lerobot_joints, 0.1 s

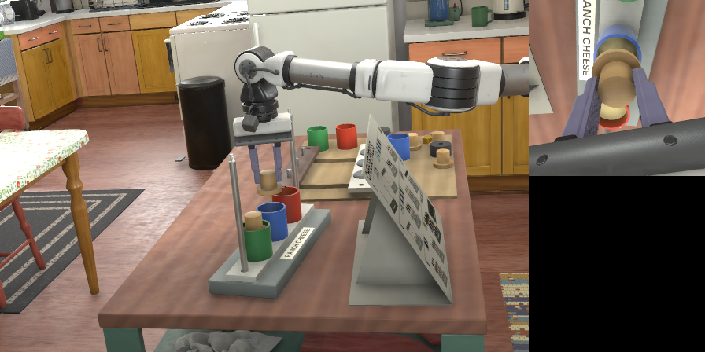R joints -50 97 86 63 85 97 65, 852 195 1030, 0 0 -100, 98 19 0, 32. Torso joints 679. Base. Camera 530 1575 1501, 22 -92 -31, -98 -20 -10
{"j1.pos": -49.8, "j2.pos": 97.4, "j3.pos": 86.1, "j4.pos": 63.5, "j5.pos": 85.0, "j6.pos": 96.9, "j7.pos": 64.8, "grip.pos": 29, "t1.pos": 679.3, "forward.pos": 0.0, "left.pos": 0.0, "turn_left.pos": 0.0}

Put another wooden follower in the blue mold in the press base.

{"j1.pos": -50.2, "j2.pos": 96.0, "j3.pos": 87.0, "j4.pos": 64.6, "j5.pos": 85.9, "j6.pos": 95.3, "j7.pos": 64.3, "grip.pos": 27, "t1.pos": 679.4, "forward.pos": 0.0, "left.pos": 0.0, "turn_left.pos": 0.0}
